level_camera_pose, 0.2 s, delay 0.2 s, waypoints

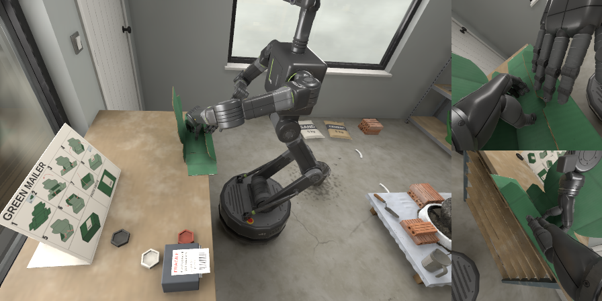R 55 795 1081, -3 100 -2, -79 -4 -61, 30, tips 56 104 75, 27 143 97, 5 153 102, -18 148 94, -40 123 85. L -94 807 1041, -1 100 1, 20 1 -98, 51, tips 13 -14 124, 21 -81 125, 4 -81 125, -12 -81 122, -27 -83 109. Base. Camera 1624, 6 66 75, 100 -9 0
R514699520497600498421496439030t500500500i500500500m500500500r500500500l500500500 L477702510499600501520501402051t500500500i500500500m500500500r500500500l500500500 B500500500

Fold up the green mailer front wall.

R512698518511599508416514447030i500499501m499500500r500499501 L477704510499600501520501402048t506497500i500501500m500500501l499500500 B500499500
